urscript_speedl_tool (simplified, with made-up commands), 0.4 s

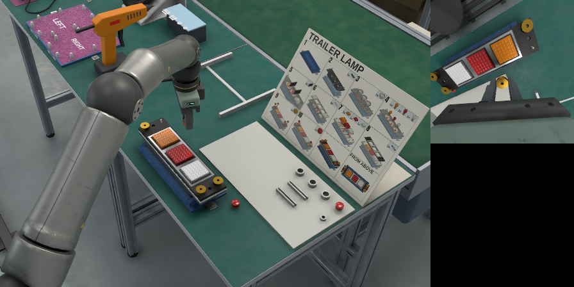R -66 960 1055, 1 100 0, -24 0 97, 25. Base. Camera 1089, 1 70 71, 100 -1 0

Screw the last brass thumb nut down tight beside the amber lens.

speedl(in_tool([0.108, 0.154, 0.000, 0.00, -0.01, -0.97]), a=5)
rq_move(211)
set_base([0.000, 0.000, 0.000])
